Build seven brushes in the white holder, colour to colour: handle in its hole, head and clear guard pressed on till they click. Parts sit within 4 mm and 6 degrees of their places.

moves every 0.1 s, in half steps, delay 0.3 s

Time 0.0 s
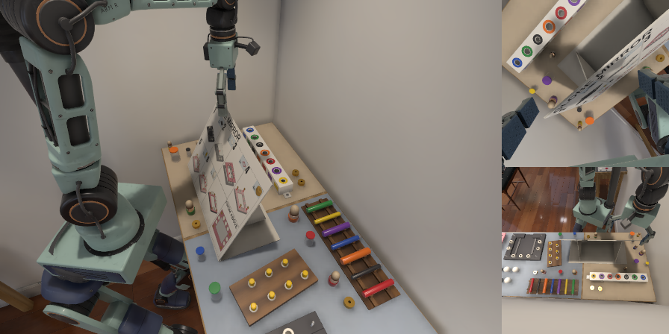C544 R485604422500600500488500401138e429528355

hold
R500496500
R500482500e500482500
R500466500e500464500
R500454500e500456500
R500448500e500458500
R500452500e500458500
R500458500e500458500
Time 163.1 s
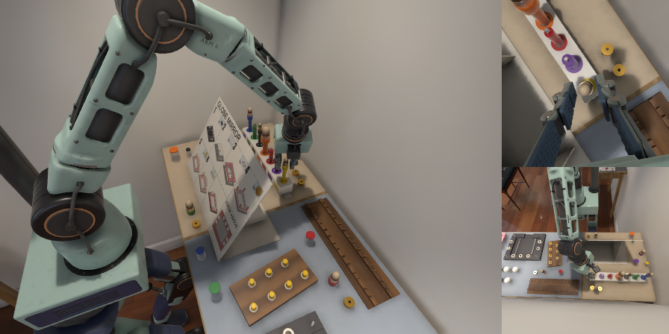C544 R530648402499594534600500502037e470525349

R500436500
R496426507
R492424518
R481438542
R472452564498500500500
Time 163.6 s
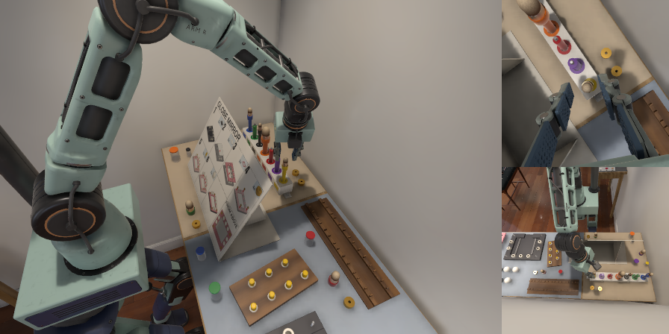C544 R529634402500594534600500502040e463520347

R464464583498498500500
R458468592498498500500e478502538
R455472595
R456472597498498500500
R459472594498498500500
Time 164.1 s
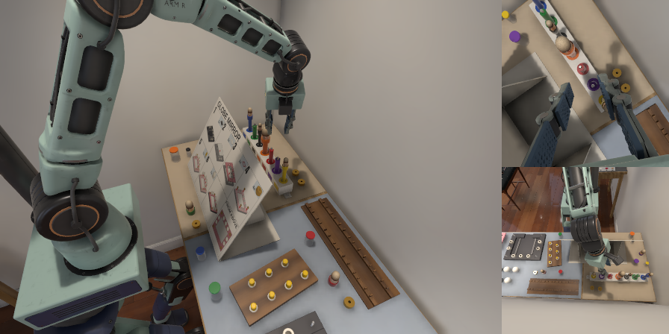C544 R519620423499595533600500503040e455518352

R457472595498498500500
R455474595
R452476590498500500500
R442486574
R427496557500498500500
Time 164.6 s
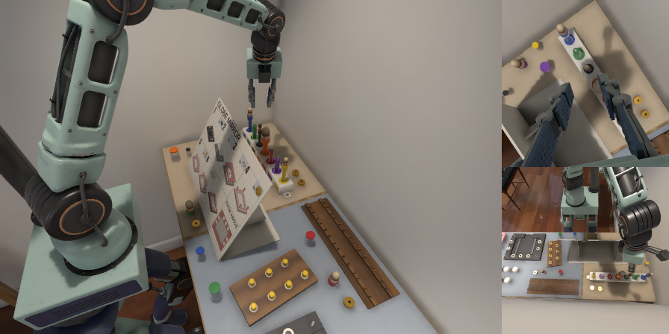C544 R508613446499595531600500504040e452521363

R414508537500498500500
R402518521498498500500
R398524512
R395526509498500500500
R403534507
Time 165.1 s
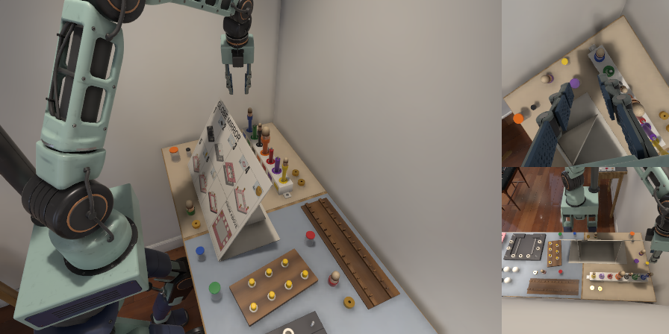C544 R487613460498596528600500505040e444521368

R411546507498498500500e463498509
R430564507
R444580505
R460592504498500500500
R471594507
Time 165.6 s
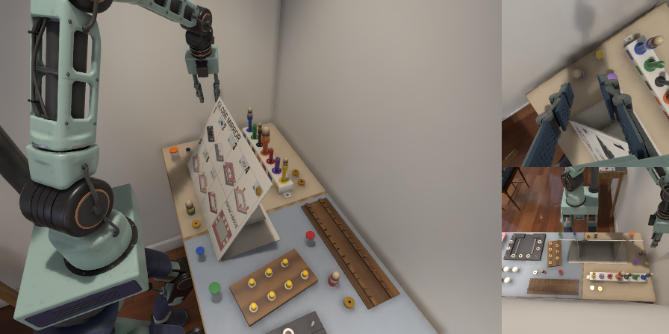C544 R461625462498596527600500506040e434519369

R485588516
R499574521
R507552521
R511530518
R508512508
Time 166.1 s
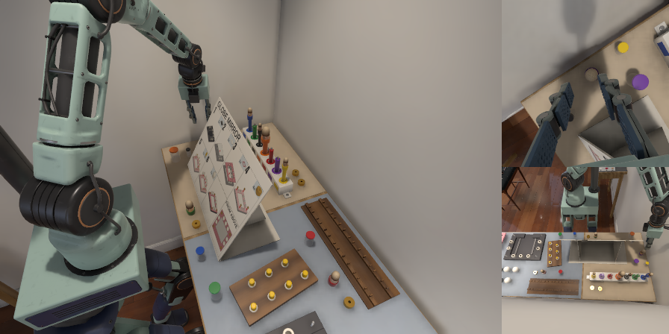C544 R455649465498597526600500506040e435527381

hold
R500498500
hold
R500502500
R501508498
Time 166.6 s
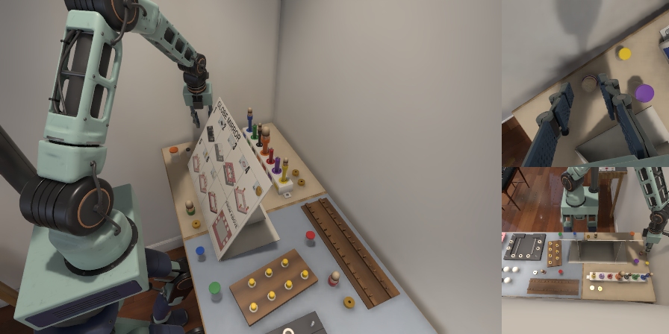C544 R456653467498597526600500506040e437530384

R503518497
R503536497
R503550497
R501556498
R500556500
R500548500
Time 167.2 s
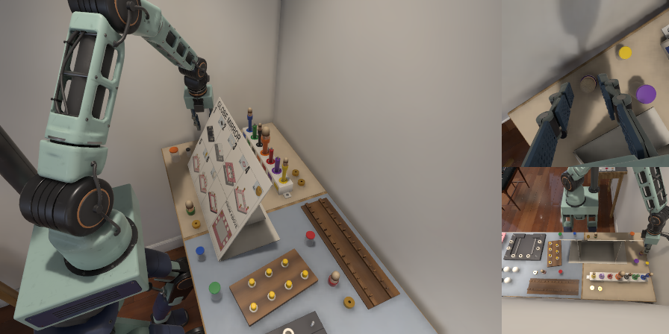C544 R457659467498597526600500506040e438533386

R500536500
R500522500
R500510500
R500504500
hold
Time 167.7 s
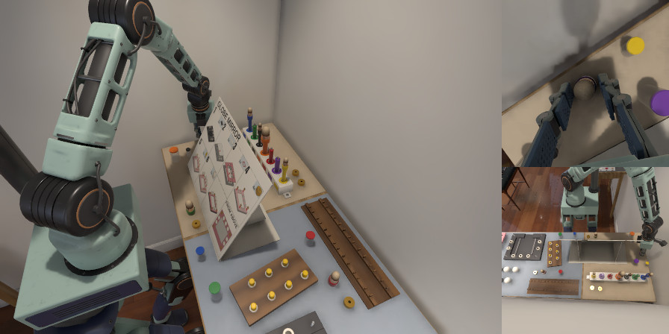C544 R457672467498596526600500506040e441539391

R500500500500498500478
hold
hold
R500500500
hold
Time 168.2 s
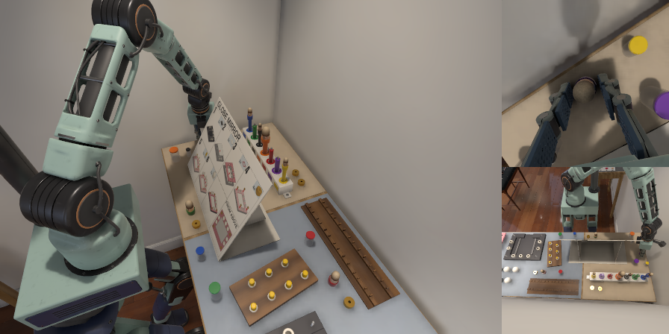C544 R457672467498596526600500507037e441540391

hold
hold
hold
R496490499
R491478496
R482458492
